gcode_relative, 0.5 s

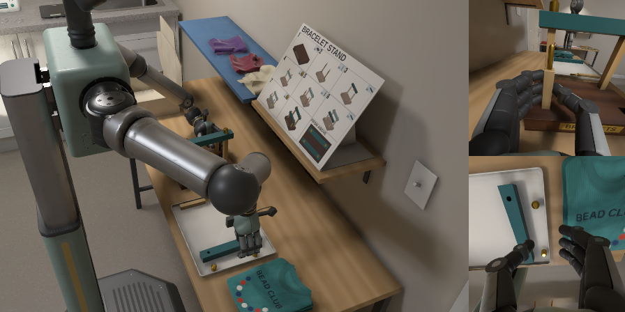R 379 -333 102, 0 0 -100, -1 -100 0, 40, tips 0 -30 145, 23 28 147, 0 28 146, -23 28 147. L 497 202 77, 7 -100 -2, -100 -7 1, 10, tips 0 16 144, 23 -12 146, 0 -12 146, -23 -12 146. Base. Camera -17 -1105 1113, 33 72 -61, 92 -39 3

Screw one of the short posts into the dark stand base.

T1 G91 G1 X0.0 Y0.0 Z0.0 A0.0 B0.0 C0.0 S40.0
T2 G91 G1 X-0.1 Y-0.2 Z-6.4 A0.0 B0.0 C0.0 S0.0
